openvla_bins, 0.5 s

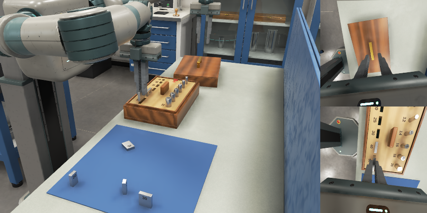R -63 -55 977, 0 89 46, 93 16 -32, 8. L 198 -305 1309, 0 89 45, 97 11 -21, 32. Base. Camera 484, 0 -89 -45

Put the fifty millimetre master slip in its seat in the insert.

129 135 132 128 128 128 1 128 128 128 128 128 128 63 128 128 128
